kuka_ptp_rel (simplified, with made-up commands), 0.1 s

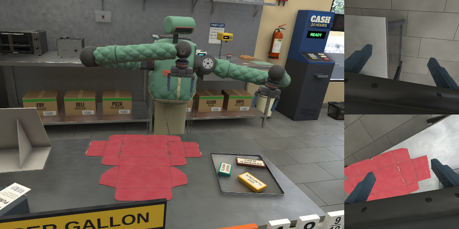R joints 100 26 -82 111 -77 98 -94, 640 45 1071, 0 0 -100, 0 100 0, 110. L joints 22 81 -7 119 98 -103 37, 573 531 978, -1 -16 -99, -7 98 -16, 110. Torso joints 561. Base. Camera 1923 1 1445, -93 1 -38, -2 100 6

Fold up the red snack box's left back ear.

L: PTP_REL {A1 2.42, A2 -0.29, A3 -2.35, A4 -0.01, A5 -0.06, A6 -0.06, A7 0.47}
